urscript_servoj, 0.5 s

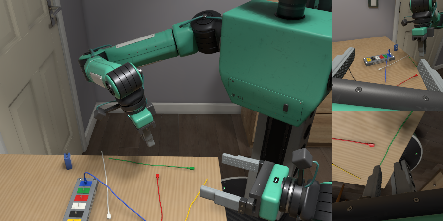R joints 65 48 -59 120 -83 107 95, 442 -194 116, -23 12 -97, -40 -92 -1, 22. L joints 28 21 -7 116 94 -71 137, 553 99 243, 21 -97 -7, -97 -20 -13, 110. Torso joints 553. Camera 969 323 699, -64 -54 -55, -64 77 -1
servoj([1.1390, 0.8297, -1.0299, 2.1007, -1.4483, 1.8678, 1.6613]) # right
rq_move(205) # right
servoj([0.4907, 0.3706, -0.1192, 2.0298, 1.6363, -1.2344, 2.3980]) # left
rq_move(0) # left
set_torso([0.553])

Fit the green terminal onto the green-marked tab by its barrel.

servoj([1.0182, 0.8924, -1.0479, 2.1675, -1.2477, 1.4949, 2.0852]) # right
servoj([0.4915, 0.3707, -0.1193, 2.0295, 1.6365, -1.2348, 2.3986]) # left
